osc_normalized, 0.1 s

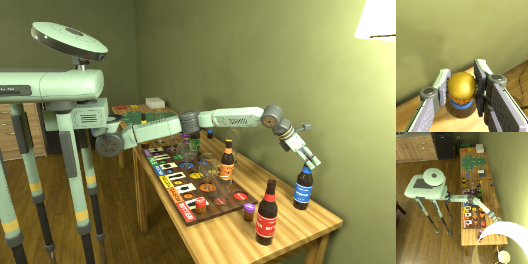R 985 -352 213, 66 -27 -71, -36 -93 1, 29. Base. Camera 310 -991 602, 29 90 -33, 95 -30 2

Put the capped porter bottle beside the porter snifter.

[-0.001, 0.000, 0.028, -0.004, -0.005, 0.000, 0.71, 0.000, 0.000, 0.000]
